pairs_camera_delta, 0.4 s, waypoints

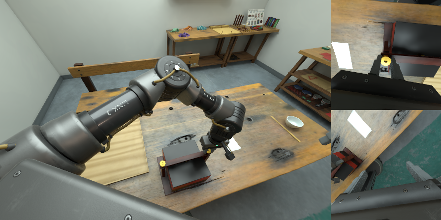R 548 106 360, 0 67 74, 96 20 -18, 110. L 217 205 611, 0 67 74, -99 9 -8, 25. Base. Head 16 48. Camera 1547, 0 -67 -74

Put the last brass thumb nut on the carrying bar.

R: position x=+0 y=-1 z=+0 | L: position x=+0 y=+1 z=+0 rotation rx=+0.0 ry=+7.5 rz=+8.3 grip=+12 | base forward=+0 left=+0 turn_left=-0.1
